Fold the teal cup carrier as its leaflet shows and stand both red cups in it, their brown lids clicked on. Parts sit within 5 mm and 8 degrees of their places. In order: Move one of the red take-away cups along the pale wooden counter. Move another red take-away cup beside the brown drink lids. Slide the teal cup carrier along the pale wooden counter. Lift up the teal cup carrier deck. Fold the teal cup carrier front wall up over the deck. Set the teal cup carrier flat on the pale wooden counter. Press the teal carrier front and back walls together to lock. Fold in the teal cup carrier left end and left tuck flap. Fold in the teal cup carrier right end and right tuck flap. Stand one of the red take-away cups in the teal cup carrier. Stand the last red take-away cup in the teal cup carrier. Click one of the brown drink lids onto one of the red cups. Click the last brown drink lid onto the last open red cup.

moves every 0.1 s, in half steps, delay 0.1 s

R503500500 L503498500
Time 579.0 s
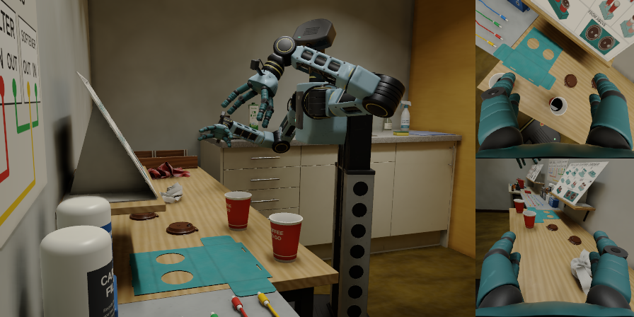C509 R477542680485519403403480512111t519434631i519566631m481566631r481434631e555553756 L504510536447580472428475565112t519566631i519434631m481434631r481566631e600498532

B500502501
B500508504
R502498499 B500517507
B500526511
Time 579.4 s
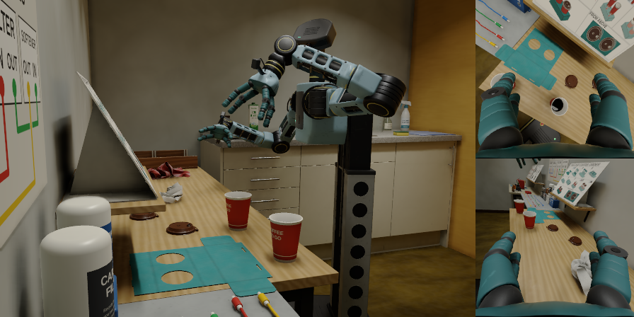C509 R477542678485518403403481511111t519434631i519566631m481566631r481434631e555553754 L505510534448580471427475564112t519566631i519434631m481434631r481566631e601498531

L501504492 B500533514
B500540517
B500547520
B500552523
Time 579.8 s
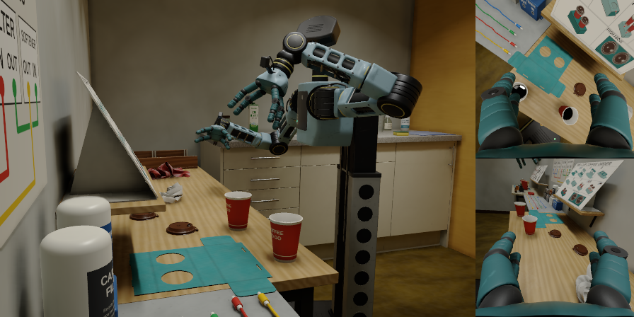C509 R475542656490519402402481506111t519434631i519566631m481566631r481434631e550553739 L511510514449580469424475561112t519566631i519434631m481434631r481566631e605498518

B500557525
B500560526
B500563527
B500564528
